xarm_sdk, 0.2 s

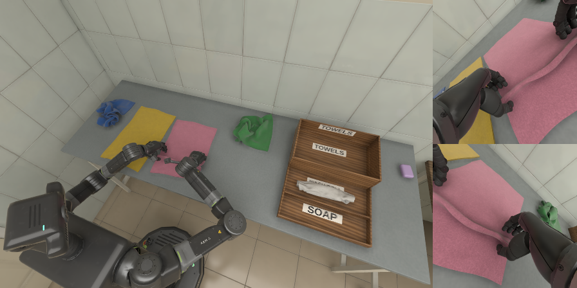R 532 -114 20, 2 4 -100, 100 10 2, 38, tips 16 25 123, 21 77 125, 4 80 125, -13 79 122, -27 81 110. L 518 94 20, 2 -4 -100, -100 7 -2, 42, tips 16 -23 123, 21 -79 125, 4 -82 125, -13 -81 121, -27 -82 109. Base. Camera 127 -470 1010, 48 25 -84, 36 -93 -7
right.set_servo_cartesian([531.6, -114.3, 19.9, 178.9, -2.0, 95.6])
right.set_gripper_position(339)
right.move_thumb(16.1, 24.8, 123.2)
right.move_index(20.9, 76.7, 125.1)
right.move_middle(4.0, 79.6, 124.8)
right.move_ring(-12.6, 79.1, 121.7)
right.move_little(-27.1, 80.7, 109.6)
left.set_servo_cartesian([518.4, 94.3, 20.2, -179.0, -2.1, -94.2])
left.set_gripper_position(371)
left.move_thumb(16.0, -23.4, 123.3)
left.move_index(21.1, -78.5, 125.2)
left.move_middle(4.2, -82.0, 124.7)
left.move_ring(-12.7, -81.2, 121.5)
left.move_little(-26.8, -81.9, 109.4)
base.move(0.0, 0.0, 0.0)

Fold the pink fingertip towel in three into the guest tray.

right.set_servo_cartesian([530.9, -114.1, 20.1, 178.8, -2.0, 95.6])
right.set_gripper_position(233)
right.move_thumb(15.6, 26.0, 123.2)
right.move_index(20.9, 72.2, 125.1)
right.move_middle(4.0, 75.7, 124.8)
right.move_ring(-12.6, 75.0, 121.7)
right.move_little(-27.1, 78.0, 109.6)
left.set_servo_cartesian([518.6, 94.4, 20.5, -178.9, -2.1, -94.2])
left.set_gripper_position(245)
left.move_thumb(15.5, -26.6, 123.3)
left.move_index(21.1, -73.6, 125.2)
left.move_middle(4.2, -77.9, 124.8)
left.move_ring(-12.7, -76.2, 121.5)
left.move_little(-27.6, -78.2, 109.1)
base.move(-0.1, 0.1, 0.0)
